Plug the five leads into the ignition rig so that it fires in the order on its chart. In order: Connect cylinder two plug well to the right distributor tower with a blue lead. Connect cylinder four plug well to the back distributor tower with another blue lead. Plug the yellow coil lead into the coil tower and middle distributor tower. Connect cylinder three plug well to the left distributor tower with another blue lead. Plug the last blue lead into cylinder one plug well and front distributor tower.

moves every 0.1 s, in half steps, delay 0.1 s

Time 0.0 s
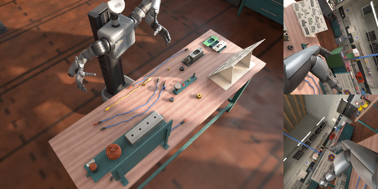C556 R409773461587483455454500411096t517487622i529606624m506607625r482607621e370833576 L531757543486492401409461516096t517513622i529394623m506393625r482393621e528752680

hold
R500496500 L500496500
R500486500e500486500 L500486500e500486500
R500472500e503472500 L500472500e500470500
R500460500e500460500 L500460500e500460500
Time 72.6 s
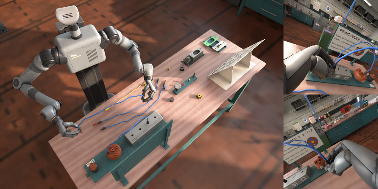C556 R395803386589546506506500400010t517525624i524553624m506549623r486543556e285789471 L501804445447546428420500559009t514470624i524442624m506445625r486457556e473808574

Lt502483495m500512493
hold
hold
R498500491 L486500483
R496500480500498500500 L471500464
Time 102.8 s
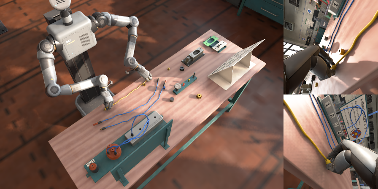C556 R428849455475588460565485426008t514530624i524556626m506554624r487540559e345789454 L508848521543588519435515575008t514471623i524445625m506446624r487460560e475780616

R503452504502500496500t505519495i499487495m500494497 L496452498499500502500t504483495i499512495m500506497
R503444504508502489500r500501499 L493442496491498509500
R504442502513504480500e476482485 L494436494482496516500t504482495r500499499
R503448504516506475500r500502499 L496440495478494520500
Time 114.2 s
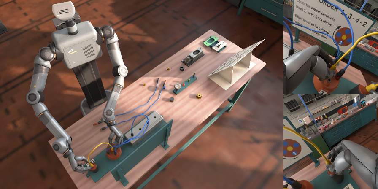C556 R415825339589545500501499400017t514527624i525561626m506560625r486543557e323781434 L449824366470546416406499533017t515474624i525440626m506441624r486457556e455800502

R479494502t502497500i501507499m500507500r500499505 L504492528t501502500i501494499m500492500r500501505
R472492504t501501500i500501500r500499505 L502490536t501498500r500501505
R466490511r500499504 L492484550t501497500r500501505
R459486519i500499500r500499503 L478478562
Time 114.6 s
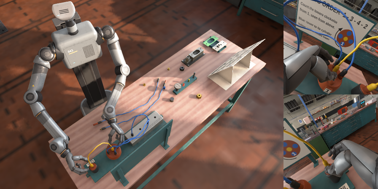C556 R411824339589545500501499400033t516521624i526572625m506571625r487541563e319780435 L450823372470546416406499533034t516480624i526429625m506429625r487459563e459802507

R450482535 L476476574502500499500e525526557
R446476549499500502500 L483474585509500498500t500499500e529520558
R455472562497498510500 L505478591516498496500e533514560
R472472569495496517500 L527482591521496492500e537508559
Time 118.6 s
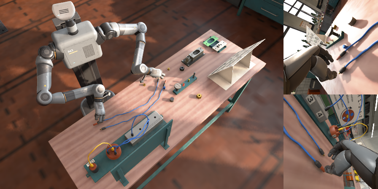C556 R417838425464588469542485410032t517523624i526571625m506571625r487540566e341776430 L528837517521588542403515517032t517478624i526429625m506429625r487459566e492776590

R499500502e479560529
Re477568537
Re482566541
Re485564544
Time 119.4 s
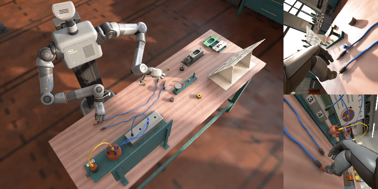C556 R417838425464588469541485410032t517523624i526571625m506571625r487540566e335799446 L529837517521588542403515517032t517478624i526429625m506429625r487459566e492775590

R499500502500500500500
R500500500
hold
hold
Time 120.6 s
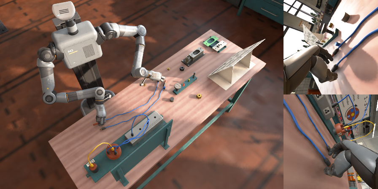C556 R417848426464588469542485410043t516517624i526577625m506577625r487540566e334805451 L528847517520588543403514517042t517483624i526424625m506423625r487459566e490781588

R500508500 L500508500
R500508500t501500500 L500506500
hold
hold
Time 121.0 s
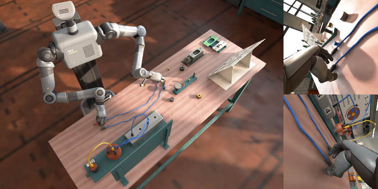C556 R417849426464588469542485410043t515517623i526577625m506577625r487540566e334805452 L528848517521588543403514517042t516483624i526424625m506423625r487459566e490782588

Rt503500500
hold
Rt503503500i500497500m500497500 Lt501497500i500503500m500503500
Rt502504501i500495500m500495500 L502506501t501495500i499506500m500505500
R499504498i500495500m500495500 L503508503m500505500
R499506498t502505500i500495500m500495500 L503508503t501495500i499506500m500505500
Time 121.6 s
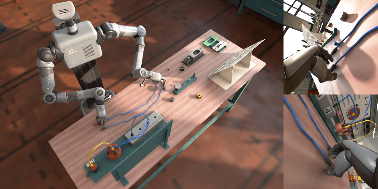C556 R417849426464588469542486410038t515518624i526573625m506573625r487540566e334805452 L528849517520588543403514517037t516481623i526428625m506427625r487459566e490782587

R499508498t502506500i500495500m500495500 L503508503501500498500t501495500i499506500m500505500
R501510498i500495500m500495500 L504508501i499506500m500505500
Rt502506500i500495500m500495500 L504510501t502495500i499506500m500505500
R499510496t502506500i500495500m500495500 Lt502495500i499506500m500505500
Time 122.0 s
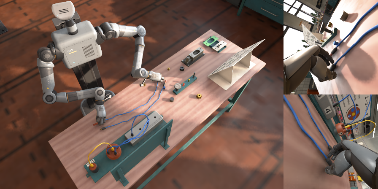C556 R417849426464588469542486410030t514521624i525567625m506567625r487540566e334805452 L528849517521588543403515517027t514478623i525435625m506433625r487459566e490782588

Rt503507500i500495500m500495500 Lt503494500i499507500m500505500
R499510496t503507500i499495500m500495500 L504510501t503494500i499507499m500505500
Rt503508500i499494500m500495500 Lt503493500i499507499m500505500
R501510496t503508500i499494500m500495500 Lt503493500i499507500m500505500
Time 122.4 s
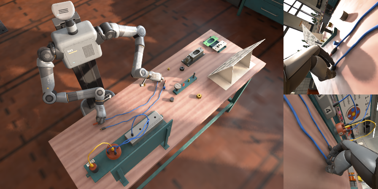C556 R417849426464588469542486410020t514524624i525561625m506561625r487540566e334805452 L528849517521588543403515517017t514475624i524443625m506439625r487459566e490782587

Rt503509500i499494500m500495500 Lt503493500i500501500m500505500
Rt503506500m500494500 Lt503498500m500505500
Rt503503499i500499499m500494500 Li500499499m500506500
Rt503513497i499493498m500497498r500500499 Lt503488497i499509498m500503498r500500499
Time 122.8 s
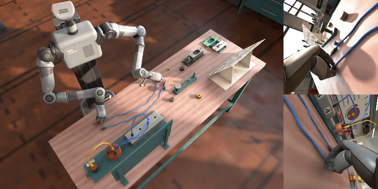C556 R417849426465588469542485410011t514529625i524557626m506555625r487540566e334805452 L528849517521588543403515517012t514473624i524444625m506445625r487459566e490782587

Rt504522493i499489496m500494495r500500497 Lt504479494i499514496m500506496r500500497
Rt505529490i499485495m500491494 Lt505472491i499517494m500509494
Rt505527490i499486494r500500497 Lm500508495r500500497
Rm500490495r500500497 Lr500500497
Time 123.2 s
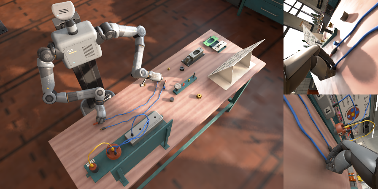C556 R417849426465588468542484410008t514531624i524557625m506555624r487540564e334805452 L528849517522588542403516517008t514471624i524446626m506447624r487459564e490782587

Rr500500497
R498508499r500500497 L501508502r500500497
R500500500 L502498501
R500492500t505525491i499485494r500501497 L502484499r500499497
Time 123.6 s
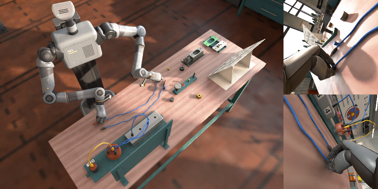C556 R417849426465588468542485410008t514531624i524557625m506555625r487540560e334805452 L528849517521588542403515517008t514471624i524446626m506447624r487459560e490782588

R502478501t505522493i499486495m500491495 L501464496t506477493i499515494m500507496e510478503
R502468501t504518495i499488496m500492496 L497450495498500501500t505481495i499513495m500505497r500499498
R501462502r500501499 L496436493495502503500r500499498
R503458503501500496500t504519494m500493496 L497424489490504505500
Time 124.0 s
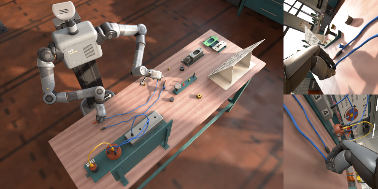C556 R417844426464588469542485410009t514531624i524557625m506555624r487541557e334805451 L528840516521589541403514517009t514471624i524445626m506447624r487458557e491778588

R508450502505502491500r500501499 L494416477482506511500
R510442503506502487500e498492491 L488416463475508514500
R509438505508500481500e494492492 L475430445473510515500
R508438502509500478500e488496497 L460448430473512515500e503510488
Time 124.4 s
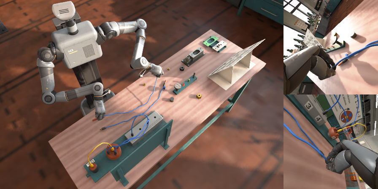C556 R419832427472592472540485410009t514531624i524557626m506555624r486542556e334803450 L526823509515595526403510521009t514471624i524445626m506447624r486458556e491771593

R504446493509502476500e484498499 L451466419473510515500m500504498e508522473
R500454485509502476500 L448476414473508513500e511530464
R493462475509502476500 L448484414475510514500t505480494i499514494m500505498e510534457
R485470464511502476500 L448486416475510514500t505477493i499516494m500506497e507536456
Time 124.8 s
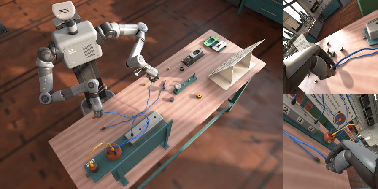C556 R420821425489597479536485408009t514531624i524557626m506555624r486542556e330803450 L515815491506600506404504527009t514471624i524445626m506446624r486458556e493775588

R479474456509502476500 L446488415475510514500t505475492i499517493m500507497e503540453
R475480451510502474500 L444490415475510514500t505474491i499518492m500507496e502538451
R473484444510500474500 L446492415475508514500t505475491e500536450
R471486442509500476500 L446490415473508513500m500508496e496534449
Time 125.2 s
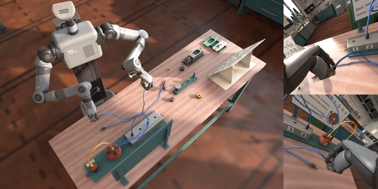C556 R416816415508599488532486406009t514531624i524557626m506555624r486542556e320802451 L502813472495599487406500534008t514470624i524445626m506446624r486458556e494784576

R469488441509502476500 L446490415473510513500
R469488441509502476500 L448492416476510512500
R469488441509502476500 L446492415476510512500
R470490439510502474500 L446492415475508514500
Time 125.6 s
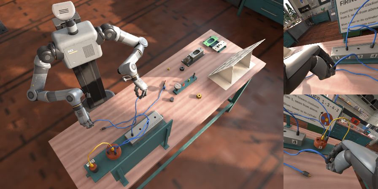C556 R410813402526597495529487405009t514531624i524557626m506555624r486542556e310800454 L490811452484594470409498541008t514470624i524445626m506446624r486458556e493791564

R470492439510502474500 L448494416475508514500e486526450
R470490439509502476500 L446494415475510514500
R470490439509502476500 L445492417473510513500
R470492439509502476500 L448492416473510513500
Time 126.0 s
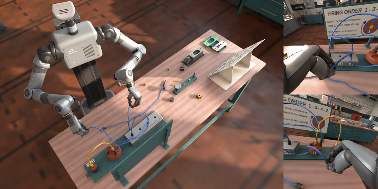C556 R404811388543590502526490404009t514531624i524557626m506555624r486542556e304799457 L477809432472585455412497548008t514470624i524445626m506446624r486458556e489797551

R469492441509502476500 L448492416475508514500
R469492441509502476500 L448494416475508514500e472518448
R470492439509502476500 L448494414473510513500e471514450
R472492440508502473500 L450494414473510513500e465514448
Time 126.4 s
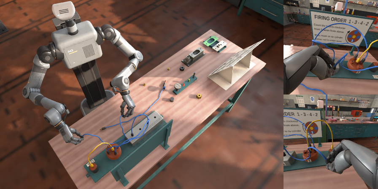C556 R398809375560580508523492403009t514531624i524557626m506555624r486542556e302798457 L465806413461572443416498555008t514470624i524445626m506446624r486458556e483802539

R471492442508502473500 L454496414476508512500e462512445
R471492442509502476500 L463500412476508512500e462508445
R471490442509502476500 L476506418478506510500e465504450
R473492444509502478500 L490512426483504508500
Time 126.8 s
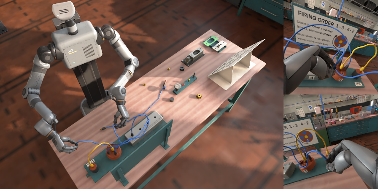C556 R393806362574566513521495402009t514531624i524557626m506555624r486542556e303796455 L455805393450556434421501561008t514470624i524445626m506446624r486458556e475805527

R477490450508502479500 L506516435488504507500
R480492455508502481500 L519518443490502505500
R482494461507502483500 L524520453493500504500
R484494468506502485500 L522518461495500503500
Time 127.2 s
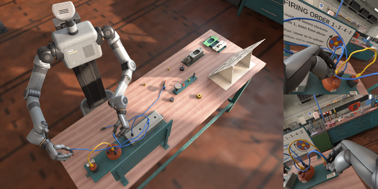C556 R388804351583553516519498402009t514531624i524557626m506555624r486542556e307794450 L456808379446548431422502563008t514470624i524445626m506446624r486458556e470803517

R488496476505502489500 L517514470t506478493i499517493m500506497
R491498483502502492500t503519494i499487495m500494497 L514508479498500501500t506482495i499515494m500504498
R495498490 L507506490
Lt505482495
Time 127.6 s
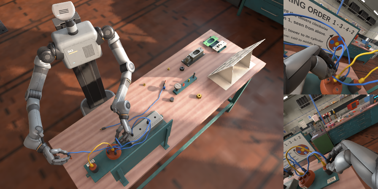C556 R385804346587546516518500402009t514531624i524557626m506555624r486542556e310793447 L459811372445546430423503563008t515471624i524445626m506446624r486458556e468801511

R499498502500500500500
R499498502
hold
L496506499502500499500
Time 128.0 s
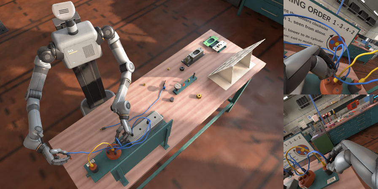C556 R385803346587546516518500402009t514531624i524557625m506555624r486542556e311793447 L459811372445545430422503563008t515471624i524445626m506447624r486458556e467801511

L493514496505500497500
L489520495505500497500
L489524495
L492528498502500499500
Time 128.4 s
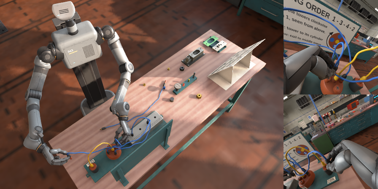C556 R385803346587546516518500402009t514531624i524557625m506555624r486542556e310793447 L457814371445548432423502563008t515471624i524445626m506447624r486458556e466800510

L498530499
L500522500
L500514500t504479494i499514495m500506497
L500510500
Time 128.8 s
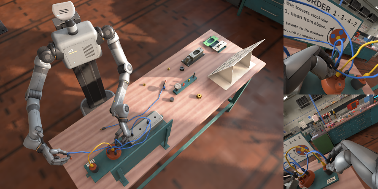C556 R385803346587546516518500402009t514531624i524557625m506556624r486542556e310793447 L457820371446549432423502563008t515471624i524445626m506447624r486458556e463801509

L500508500
L500506500
L500506500
hold
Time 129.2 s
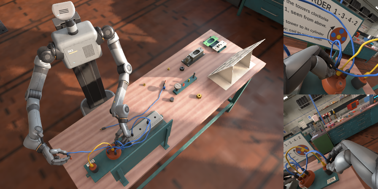C556 R385803346587546516518500402009t514531624i524557625m506556624r486542556e310793447 L457821371446549432422502563008t515470624i524445626m506447624r486458556e463802509

Lt504477493i499516494m500508496
Lt504475492i499517494m500509496
Lt505473490i498518493m500510495
Li498519493
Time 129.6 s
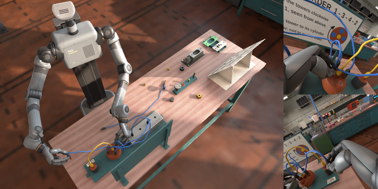C556 R385803346587546516518500402009t514531624i524557625m506556624r486542556e310793447 L457822371446549432422502563008t514470624i524445626m506447624r486458556e462802509

L500504500t505475491i499517493
L500508500t505477493i499516494m500509496
L500512500t505475491i499517493m500510495
L500516500t505472490i498519492m500511494
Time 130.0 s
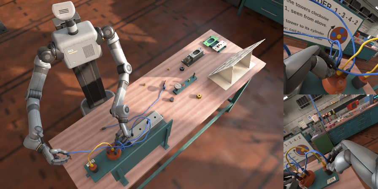C556 R385803346587546516518500402009t514531624i524557625m506556624r486542556e310793447 L457822371446549432422502563008t514470624i524445626m506447624r486458556e462802509

L500516500
L500516500
L500514500
hold
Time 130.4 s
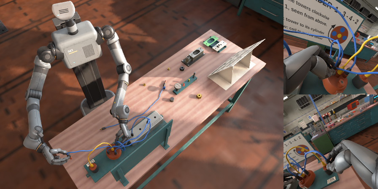C556 R385803346587546516518500402009t514531624i524557625m506556624r486542556e310793447 L457824371446548432423502563007t514470624i524445626m506447624r486458556e461802509

Rt505518495m500494498
hold
Lt505473491i499516494
R507502504 L500506500t504480494i499511496m500504497r500500502
R515500513 L500502500t503494498i500496500m500493499r500501505e511494499
